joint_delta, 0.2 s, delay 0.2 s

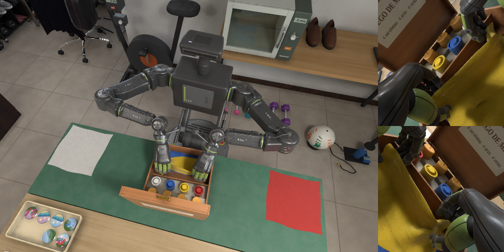R joints 97 39 -96 126 48 -68 69, 456 -52 815, 17 2 -98, 88 44 16, 36, tips 15 21 124, 21 72 125, 4 72 126, -13 73 122, -28 75 110. L joints 98 48 -97 132 47 -74 76, 444 111 817, 17 1 -99, -95 28 -16, 26, tips 15 -26 124, 21 -67 125, 4 -68 125, -12 -68 122, -28 -70 109. Torso joints 228. Base. Camera 844 170 1864, -52 -15 -84, -29 96 1

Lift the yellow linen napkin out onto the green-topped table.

R517500514503529490492501t500500500i500500500m500500500r500500500l500500500 L518502516503531490491499t500501500i500500500m500500500r500501500l500500500 B500500500
